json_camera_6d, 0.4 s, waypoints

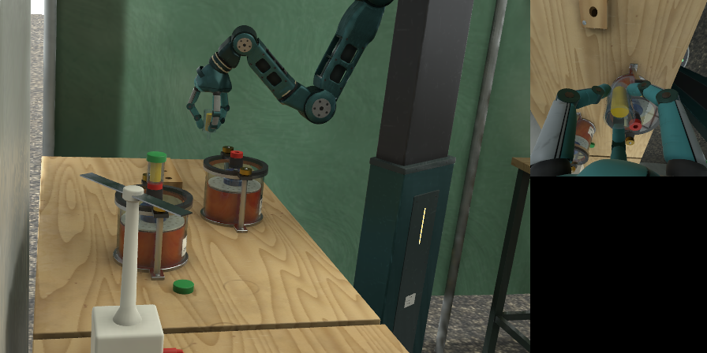R -147 -136 1991, -11 95 28, 98 16 -15, 28, tips 0 -22 151, 20 12 151, -18 11 151. Base. Camera 660, 9 -95 -28
{"arm": {"position": [-0.147, -0.136, 1.991], "rotation": [0.189, -0.258, 0.947, 0.976, 0.157, -0.151], "gripper": 0.028, "thumb": [0.000, -0.022, 0.151], "index": [0.020, 0.012, 0.151], "middle": [-0.018, 0.011, 0.151]}, "base": [0.000, 0.000, 0.000]}

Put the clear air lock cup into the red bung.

{"arm": {"position": [-0.069, -0.141, 1.893], "rotation": [-0.079, -0.288, 0.954, 0.992, 0.071, 0.104], "gripper": 0.013, "thumb": [0.000, 0.010, 0.132], "index": [-0.019, -0.010, 0.120], "middle": [0.018, -0.010, 0.121]}, "base": [0.000, 0.000, 0.000]}
